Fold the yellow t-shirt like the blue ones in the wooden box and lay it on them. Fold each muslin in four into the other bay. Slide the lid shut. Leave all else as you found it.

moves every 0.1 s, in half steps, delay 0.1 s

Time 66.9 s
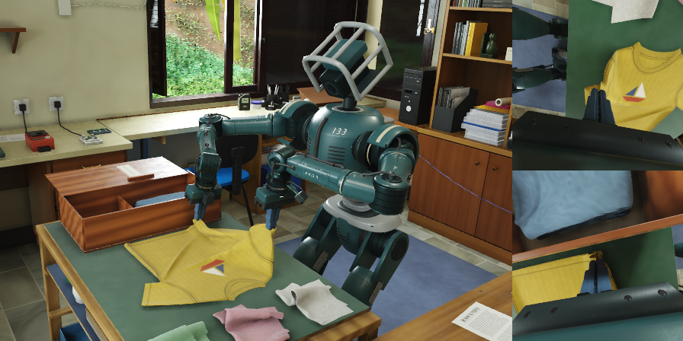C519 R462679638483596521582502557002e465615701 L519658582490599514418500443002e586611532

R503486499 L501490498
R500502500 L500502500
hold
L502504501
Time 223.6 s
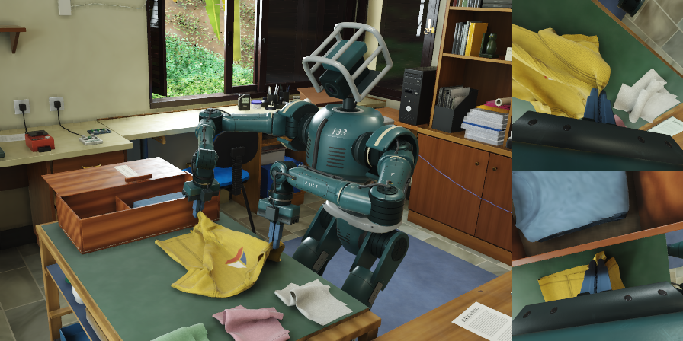C519 R460676639485597521582500558002e465611701 L521669571491599486582500443003e585619533

R501490498
R502490496
R502490496
R501488498
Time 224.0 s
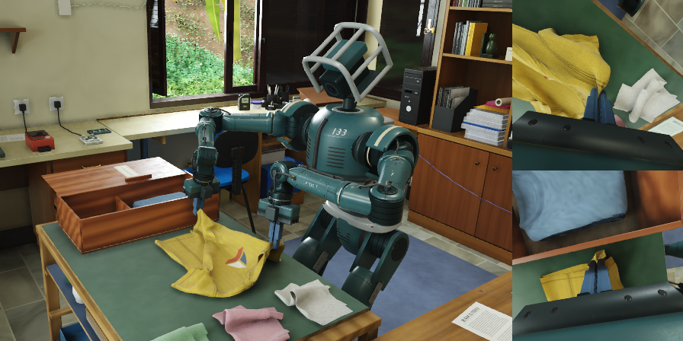C519 R461674639485597521582500558002e465610701 L521669572491599486582500443003e585619533

R501488498
R503488499
R503490499
R501490498
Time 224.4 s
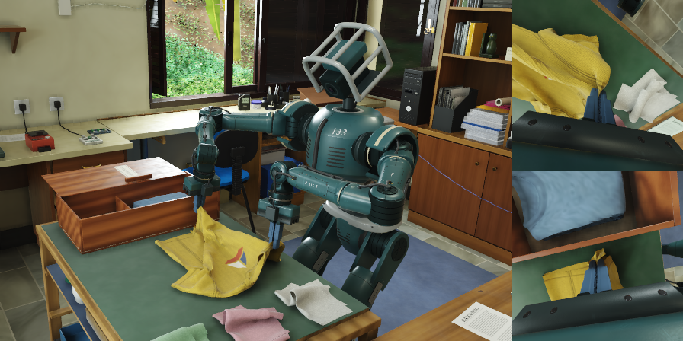C519 R461672638485597521581500558002e465609701 L521669572491599486582500443003e585619533

R501490498
R502490496
R502490496502500501500e500490496
R501490498e500490496
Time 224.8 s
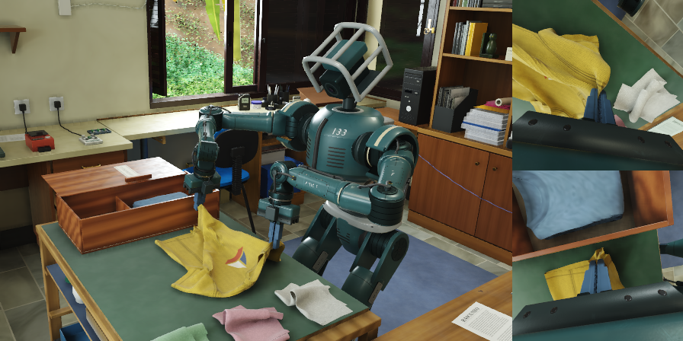C519 R461670638485597521581500558002e465608701 L521669572491599486582500443003e585619533

R503488499e500494500
R503490499e500496500
R501490498e500496500
R502490496e500496500
